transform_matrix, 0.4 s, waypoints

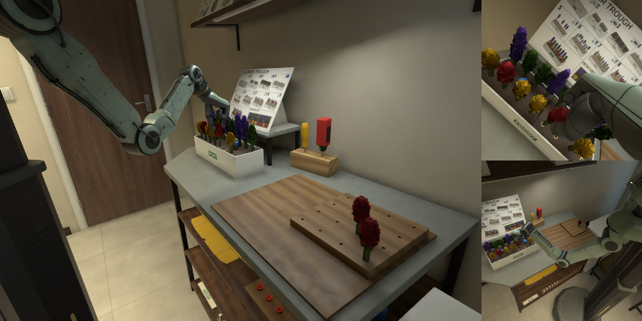R 702 -153 188, -1 1 -100, 84 -54 -1, 21, tips 20 28 149, 20 82 150, 9 54 76, -13 51 67. Base. Camera -368 -574 446, 89 27 -35, 26 -96 -8
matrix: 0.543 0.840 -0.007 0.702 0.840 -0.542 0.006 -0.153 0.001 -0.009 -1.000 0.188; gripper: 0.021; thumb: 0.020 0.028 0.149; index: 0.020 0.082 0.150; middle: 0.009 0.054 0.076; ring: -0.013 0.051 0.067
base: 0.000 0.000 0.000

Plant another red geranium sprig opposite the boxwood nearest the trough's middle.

matrix: 0.543 0.840 -0.004 0.702 0.840 -0.543 0.006 -0.154 0.002 -0.007 -1.000 0.185; gripper: 0.006; thumb: 0.021 0.042 0.146; index: 0.022 0.067 0.146
